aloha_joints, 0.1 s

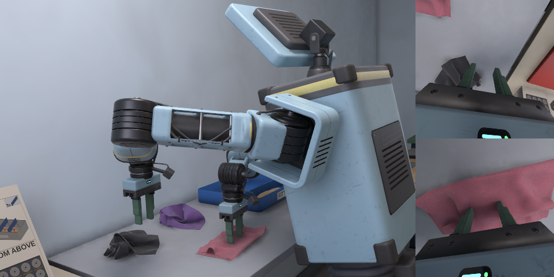R joints 90 11 -106 105 -107 76 -89, 335 10 16, -1 0 -100, -12 99 0, 52. L joints 121 53 -120 107 -84 72 -124, 451 292 144, 1 0 -100, -9 100 0, 40. Torso joints 496. Base. Camera -446 1148 534, 60 -79 -14, -80 -60 -5
[2.106, 0.918, -2.088, 1.867, -1.470, 1.257, -2.165, 0.36, 1.573, 0.193, -1.844, 1.824, -1.863, 1.327, -1.562, 0.47, 0.496, 0.000, 0.000, 0.000]

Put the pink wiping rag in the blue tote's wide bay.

[2.105, 0.918, -2.088, 1.867, -1.470, 1.257, -2.165, 0.36, 1.570, 0.193, -1.846, 1.821, -1.866, 1.324, -1.563, 0.47, 0.496, 0.000, 0.000, 0.000]
